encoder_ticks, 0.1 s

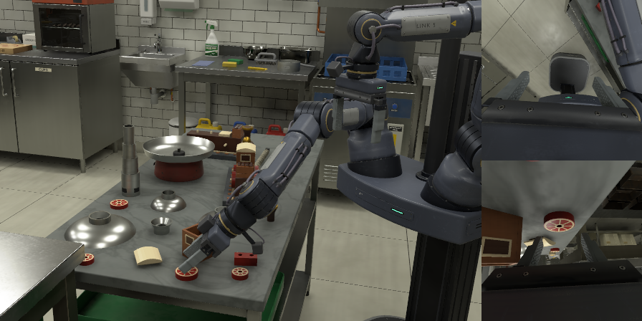R joints -22 91 -11 30 -58 53 -92, 762 -46 823, 58 -41 -71, 58 82 0, 66. L joints -24 18 2 87 -19 85 29, 429 122 1131, 0 0 -100, 0 -100 0, 110. Torso joints 516. Base. Camera 1290 960 1441, -53 -79 -31, -84 54 3
1792,3082,1919,2394,1384,2654,998,66,1772,2250,2066,3035,1837,3012,2378,110,516,0,0,2048

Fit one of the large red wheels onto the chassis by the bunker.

1794,3077,1918,2402,1383,2649,1002,66,1772,2250,2066,3035,1837,3012,2378,110,516,0,0,2048
